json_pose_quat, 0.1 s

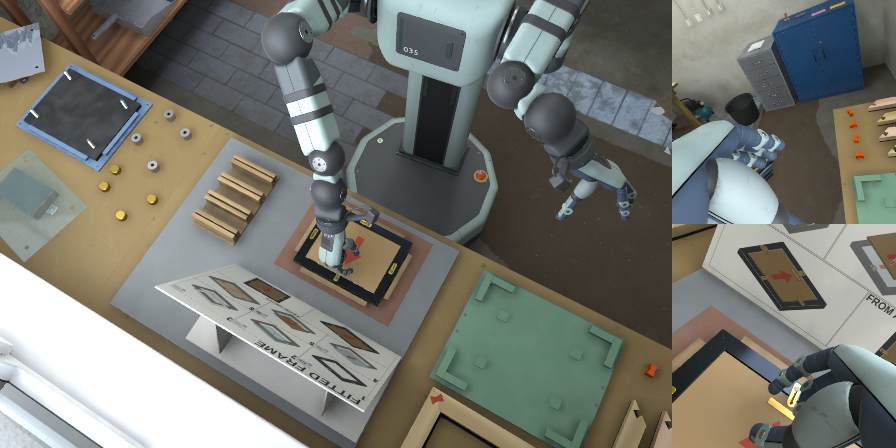R 566 6 61, -21 37 -91, 96 -10 -26, 12, tips 13 20 105, 20 59 105, 5 30 61, -8 34 56. L 439 386 384, 38 18 -91, 43 -90 0, 81, tips 13 10 103, 18 -89 104, 3 -89 105, -11 -90 102. Base. Camera 934 213 1265, -33 -21 -92, -41 91 -6
{"right": {"position": [0.566, 0.006, 0.061], "rotation": [0.212, -0.741, -0.636, -0.042], "gripper": 0.012, "thumb": [0.013, 0.020, 0.105], "index": [0.020, 0.059, 0.105], "middle": [0.005, 0.030, 0.061], "ring": [-0.008, 0.034, 0.056]}, "left": {"position": [0.439, 0.386, 0.384], "rotation": [0.048, -0.953, -0.213, -0.212], "gripper": 0.081, "thumb": [0.013, 0.010, 0.103], "index": [0.018, -0.089, 0.104], "middle": [0.003, -0.089, 0.105], "ring": [-0.011, -0.090, 0.102]}, "base": [0.000, 0.000, 0.000]}

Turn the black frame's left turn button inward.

{"right": {"position": [0.539, 0.051, 0.062], "rotation": [0.243, -0.738, -0.624, -0.081], "gripper": 0.011, "index": [0.020, 0.058, 0.106]}, "left": {"position": [0.439, 0.387, 0.383]}}
